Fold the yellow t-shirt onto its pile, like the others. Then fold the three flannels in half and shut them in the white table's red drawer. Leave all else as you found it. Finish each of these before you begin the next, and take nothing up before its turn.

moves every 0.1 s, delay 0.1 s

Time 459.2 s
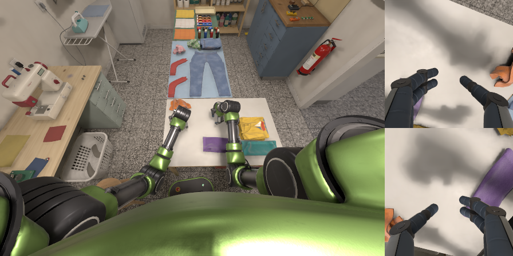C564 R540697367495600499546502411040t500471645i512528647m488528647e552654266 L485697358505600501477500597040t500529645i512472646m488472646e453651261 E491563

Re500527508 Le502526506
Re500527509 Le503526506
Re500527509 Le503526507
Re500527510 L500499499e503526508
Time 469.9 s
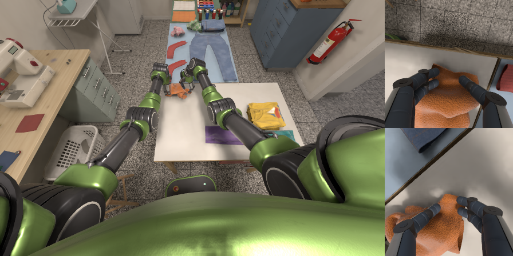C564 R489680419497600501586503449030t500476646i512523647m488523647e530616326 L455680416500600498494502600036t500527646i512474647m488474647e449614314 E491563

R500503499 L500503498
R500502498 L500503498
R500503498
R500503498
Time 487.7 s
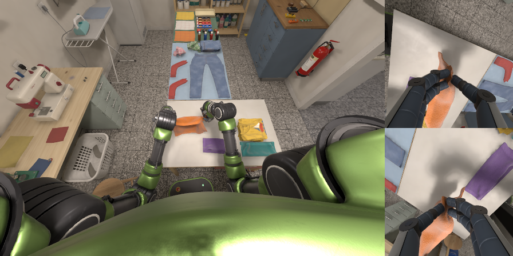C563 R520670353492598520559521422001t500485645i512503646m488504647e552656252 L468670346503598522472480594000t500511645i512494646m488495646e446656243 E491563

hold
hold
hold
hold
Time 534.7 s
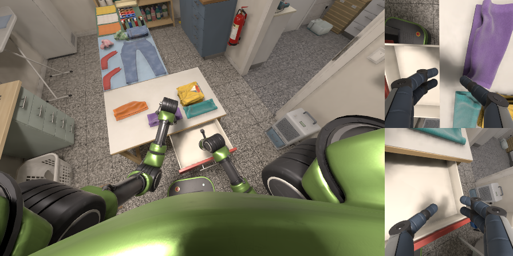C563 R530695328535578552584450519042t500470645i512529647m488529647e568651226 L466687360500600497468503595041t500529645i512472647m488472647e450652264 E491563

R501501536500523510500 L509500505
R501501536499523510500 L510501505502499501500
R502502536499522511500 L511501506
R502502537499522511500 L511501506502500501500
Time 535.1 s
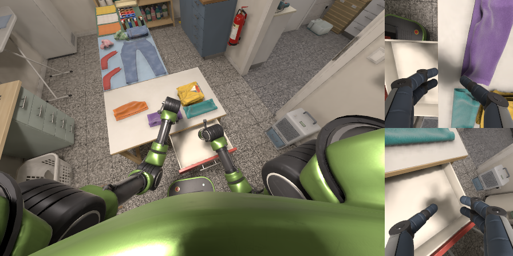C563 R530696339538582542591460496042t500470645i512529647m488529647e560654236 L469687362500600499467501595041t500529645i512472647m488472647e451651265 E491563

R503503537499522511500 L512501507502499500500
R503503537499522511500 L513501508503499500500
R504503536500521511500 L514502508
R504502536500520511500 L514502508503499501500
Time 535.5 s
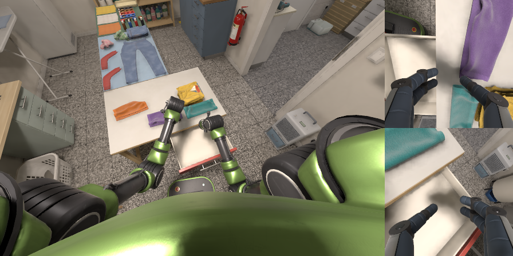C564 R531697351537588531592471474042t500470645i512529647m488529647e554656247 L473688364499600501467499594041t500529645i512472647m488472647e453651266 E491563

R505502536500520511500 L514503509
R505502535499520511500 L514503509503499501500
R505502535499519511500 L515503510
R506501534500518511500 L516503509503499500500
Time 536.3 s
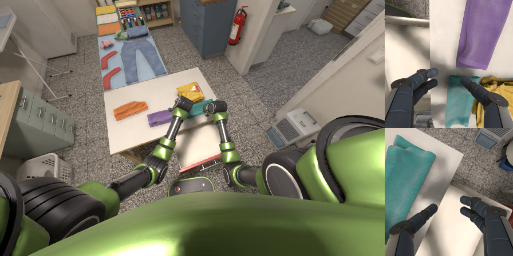C564 R534699373524596516578491438042t500470645i512529647m488529647e549655267 L482690371498600506465493593041t500529645i512472647m488472647e457648271 E491563

R508499529500516510500 L514505510
R508498527500515510500 L515505510502499500500
R508497526501514510500 L514505509502500500500
R509497525501514509500 L514505509502500500500
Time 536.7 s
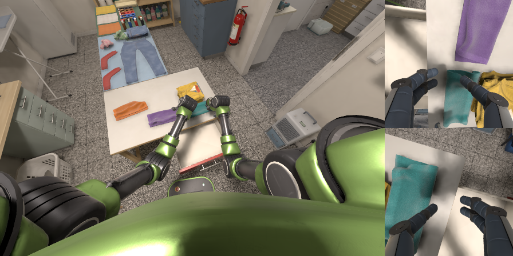C564 R537699382516598512567499425042t500470645i512529647m488529647e549653276 L487692374497600508464492593041t500529645i512472647m488472647e460646274 E491563

R509497523501513509500 L513505508502500500500
R509496522500512509500 L512505508
R508495520500511508500 L511505507502500501500
R509495519500511508500 L510505507
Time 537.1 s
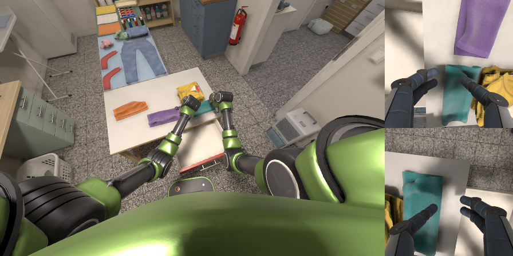C564 R539698390507599511555505417042t500470645i512529647m488529647e550651282 L491694377497599510464490593041t500529645i512472647m488472647e462645277 E491563

R508495518501510507500 L509505506
R509495516501510507500 L508504506501499500500
R508495515501509507500 L508503506
R507495513501508506500 L507503504
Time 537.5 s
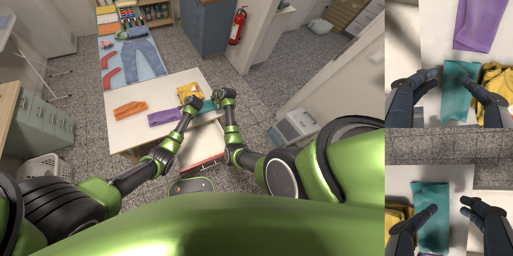C564 R542697396500599511545510411042t500470645i512529647m488529647e551650287 L494695380496599511464488592041t500529645i512472647m488472647e464643279 E491563

R505496509500506504500 L505502502501500500500
hold
hold
hold
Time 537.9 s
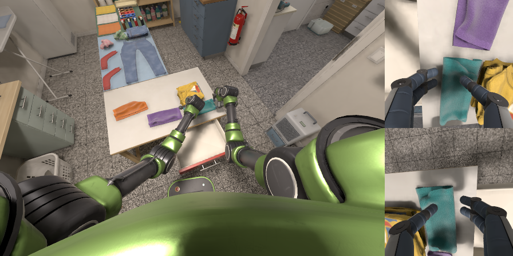C564 R544696399496599511538511408042t500470645i512529647m488529647e552648290 L496696381496599511464488592041t500529645i512472647m488472647e465642280 E491563

L499499499
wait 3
R499499498
L498499499
hold
hold
L499499499
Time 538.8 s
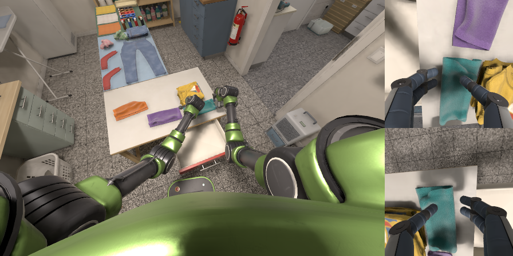C564 R544696399496599511538511408042t500470645i512529647m488529647e552648290 L496696381496599512464488592041t500529645i512472647m488472647e465642280 E491563

R499499499
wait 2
R499502499 L500502499
R499506500 L500506500
R499510501 L500509500
R499512502 L499512501
R499514503 L499514501
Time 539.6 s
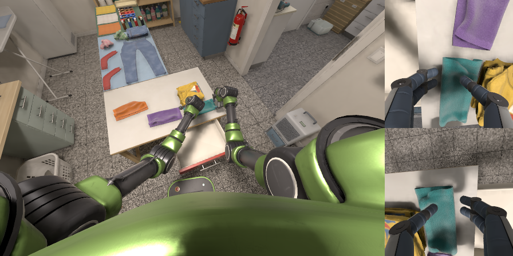C564 R544698399496599511538511408042t500470645i512529647m488529647e552648291 L496698381496599512464488592041t500529645i512472647m488472647e466641281 E491563

R499515503 L499516501
R499516503 L500517501
R499517503 L500517501
R499516502 L500516501499500500500
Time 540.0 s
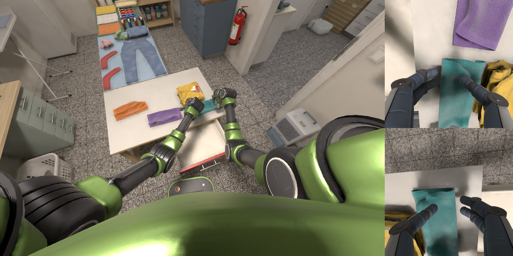C564 R544703401496599511538511408042t500470645i512529647m488529647e552648292 L496703382496599512464488592041t500529645i512472647m488472647e466641282 E491563

R499515502501501501500 L500515501
R499513502 L500513501
R499511501 L499511501
R499506501500500500500
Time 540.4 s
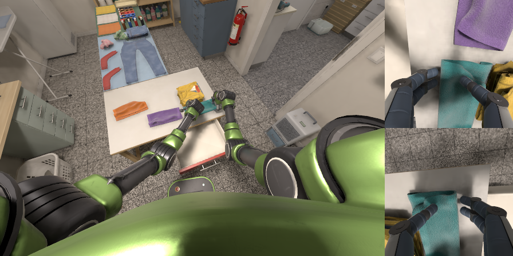C564 R543708402496599511538512408042t500470645i512529647m488529647e552647293 L496708383496599511464489592041t500529645i512472647m488472647e467639284 E491563

hold
R499500499
hold
hold
R499500499 L499500499
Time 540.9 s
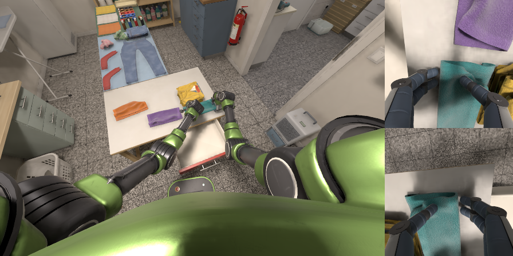C564 R543710402496599511538512408042t500470645i512529647m488529647e552647293 L496710383496599511464489592041t500529645i512472647m488472647e467639284 E491563

R499501499 L499501499
R499502499 L499502499
R499502499 L499502499
R499502500 L499503499
R499502500 L500503499
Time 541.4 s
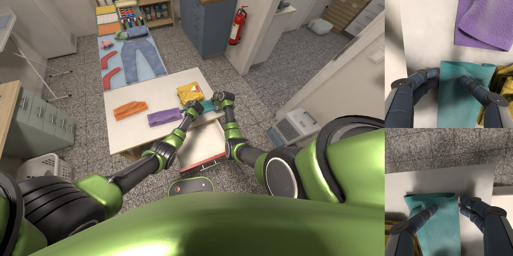C564 R543711402496599511538512408042t500470645i512529647m488529647e552647294 L496711383496599510464489592041t500529645i512472647m488472647e467639285 E491563

R499502500
R499503499 L499502499
R499503499 L499502499
R499503499 L499503499
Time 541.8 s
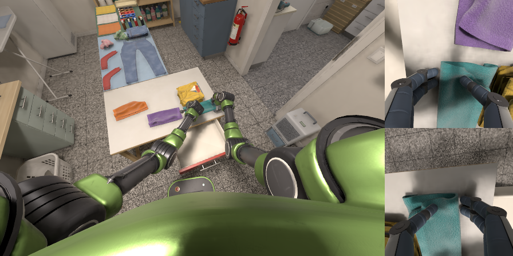C564 R543712402496599511538512408042t500470645i512529647m488529647e552647294 L496712383496599511464489592041t500529645i512472647m488472647e467638285 E491563

Rm500500499 L499503499
Ri500499499
R500502499
Ri500499500
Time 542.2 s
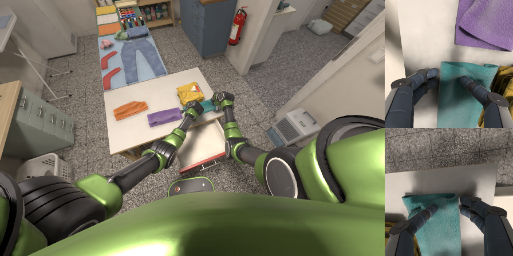C563 R543712403496599511538512408041t500470645i512529647m488528646e552646295 L496712384496599511464488592041t500530645i512472647m488472647e468638286 E491563

hold
Rt500501500m500500501 Lt500500501
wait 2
R499501500t500505500i500495500m500496500 L499502500t500494500i500505500m500505500
R499501501m500495500 L498502501
R498501502t500505500 L498502502t500494499i500505500m500505500
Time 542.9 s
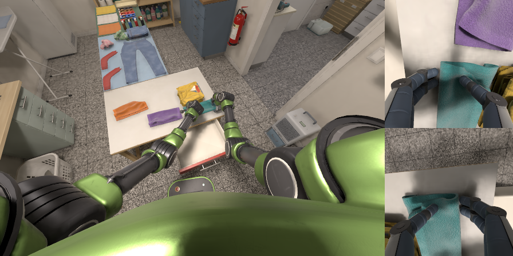C563 R543712403496599511538512408038t500472645i512526646m488527646e552646295 L496712384496599511464488592037t500528646i512473647m488473647e468638286 E491563

R498501503t500505500i500496500m500495500 L497502502t500494500i500505500m500505500
R498501503t500505500i500496500m500496500 L497502502t500494500i500505500m500505500
R498502502t500505500i500496500m500496500 L497502502i500505500m500505500
R498502502t500505500i500496500m500496500 L498502502t500494500i500505500m500505500
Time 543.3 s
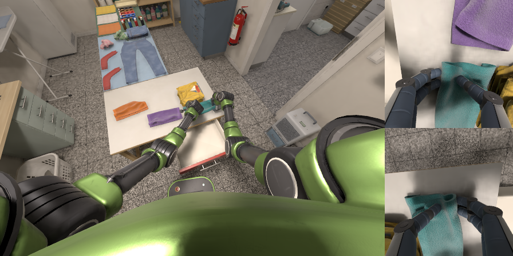C564 R543712404496599511538512408027t500478645i512522646m488522646e552646296 L496712385496599511464488592026t500522646i512479647m488479647e468637287 E491563

R498502502t500505500i500496500m500496500 L498502502t500494500i500505500m500505500
R498502502t500505500i500496500m500496500 L497502502t500494500i500505500m500505500
R498502503t500505500i500496500m500495500 L497503502t500494500i500505500m500505500
Rt500505500i500496500m500495500 L497503502t500494500i500505500m500505500
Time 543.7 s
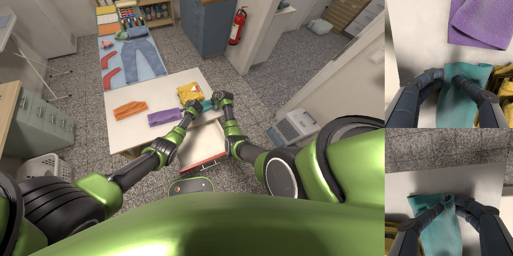C564 R542712405496599511538512408018t500483645i512518646m488519646e552645297 L495712386496599511464488592016t500517646i512484647m488484647e468636288 E491563

R498503502t500504500i500495500m500495500 L497503501t500494500i500505500m500505500
R499503501t500504500i500495500m500495500 L498502500t500494500i500505500m500506500
R499503501t500504500i500495500m500495500 L498503499t500500499i500506500m500506500
Rt500504501i500494500m500494500 Li500506499m500507499
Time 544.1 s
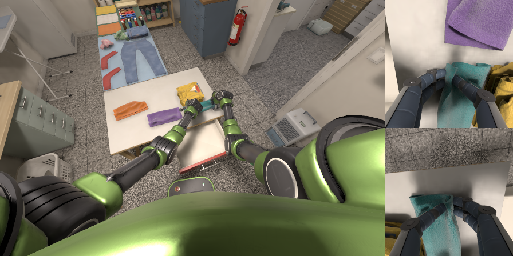C563 R542712407496599512538512408011t500487645i512515647m488515647e552644299 L495712388496599511464488592008t500513646i512487647m488488647e468636289 E491563

Rt500499500m500493499 Li500507499m500507499
Ri500493499m500492499 Li500507499m500507499
Rt500501499i500497499m500496498 Lt500500501i500507499m500507499
R500503499t500513495i500491496m500490496 Li500507499m500507499
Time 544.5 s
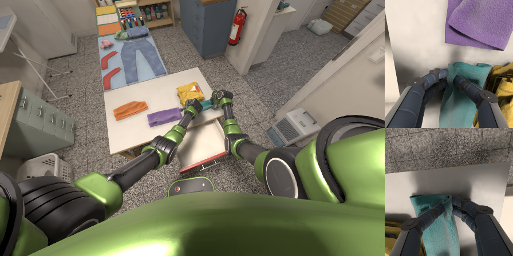C563 R542712407496599511538512408009t500485646i512512647m488512648e551644299 L495712388496599511464488592006t500515645i512492648m488492648e468635290 E491563

Rt500523490i500484493m500483492 Li500507499m500507499
Rt500530484i500479489m500478489 Lt500494498i500506497m500507497
Lt500483492i500514493m500515493
Rt500527485 Lt500473486i500522488m500522488
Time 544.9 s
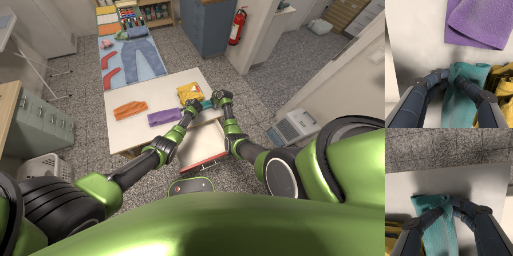C563 R541712407496599512538512408004t500489645i512509646m488510647e552644299 L495712388496599511464488592004t500516646i512494648m488495648e468635290 E491563

Lt500471484i500523487m500523487
Ri500481491
hold
Lt500473486
R500500497 L499500498
R501495496 L499495498500499499500
R501489496 L499490497
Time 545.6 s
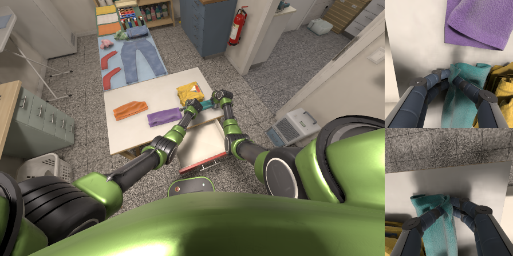C564 R541712407496599511538512408003t500489645i512509646m488510647e552644299 L495712387496599511464488592000t500513645i512495647m488496647e468635289 E491563

R501484495500499500500 L498484497
R500479495 L498480496501499500500
R500476494501499501500 L498477495
R499474494501499501500 L498476494
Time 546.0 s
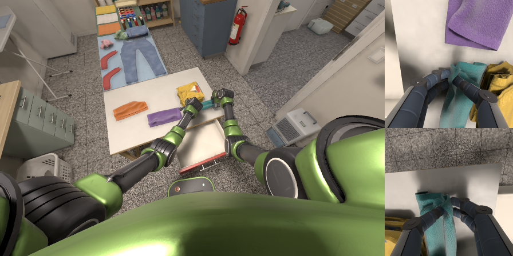C564 R542708405495599511538512408003t500490644i512509646m488510647e552645296 L494707386497599511462488592000t500513645i512495647m488496647e467637287 E491563

R499474493 L498475494501499500500
R499473492500499501500 L498474493
R499471491501499501500 L498473493502499500500
R498469489501498501500 L497471490
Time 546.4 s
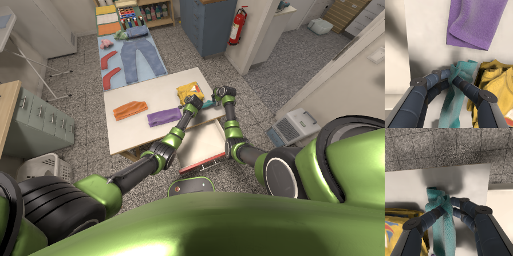C564 R541699403494599512539513409003t500490644i512509646m488510647e552647294 L494700385497599513462487591000t500513645i512495647m488496647e466639284 E491563

R497466487 L496468489
R496464485501498500500 L496465487501500500500
R495462483 L495463484501500500500
R495463481501499500500 L494463482
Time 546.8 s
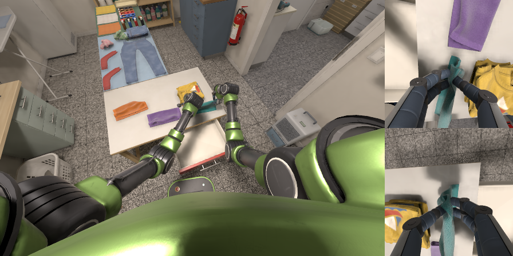C564 R541689400493599513540515410002t500490644i512509646m488510647e552648291 L493690382496599514462486591000t500513645i512495647m488496647e465642280 E491563

R494466479501499500500 L494465480501500501500
R494471478502498500500 L494470478501500501500
R493478477 L494476477502500501500
R493486475501498500500 L494484475
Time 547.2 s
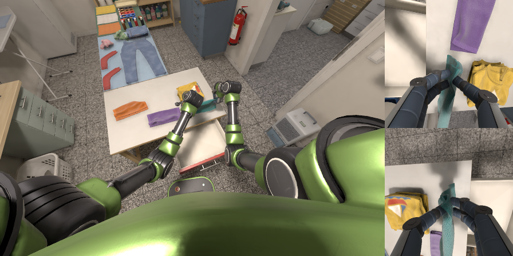C564 R539679393493599515542516411002t500490644i512509646m488510647e552650287 L492679376496599515462484591000t500513645i512495647m488496647e463645276 E491563

R493492475501497500500 L494491475
R494497473501497500500 L493496474
R494498473501497500500 L493498472501500501500
R494499472501497500500 L493499471
